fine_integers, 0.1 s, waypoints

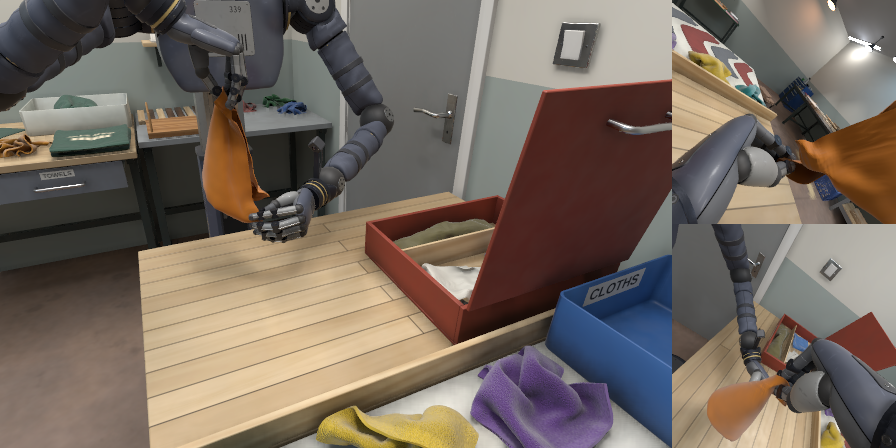R 451 -73 1172, -7 10 -99, -1 99 11, 0, tips 15 42 124, 22 51 126, 5 49 127, -13 47 122, -28 49 109. L 475 -46 955, 1 -100 -9, -100 -1 0, 0, tips 15 -42 124, 22 -51 126, 4 -47 125, -12 -47 121, -28 -49 109. Base. Camera 1165 -195 1304, -81 37 -46, 41 91 1
45090,-7309,117211,138,-30674,-1618,0,1474,4209,12374,2245,5054,12577,493,4919,12660,-1287,4738,12155,-2790,4916,10947,47502,-4620,95539,12821,-12741,11736,0,1539,-4179,12444,2206,-5096,12589,357,-4667,12532,-1230,-4734,12145,-2792,-4921,10938,0,0,0

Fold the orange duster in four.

45045,-7645,117211,-466,-30691,-1639,0,1952,7591,10515,1842,2985,11569,506,3725,12007,-1286,4803,12154,-2781,4945,10944,47459,-4078,95761,13128,-13019,11507,0,2045,-7755,10444,1909,-2848,11500,521,-3660,11954,-1230,-4726,12146,-2779,-4967,10935,20,0,-3
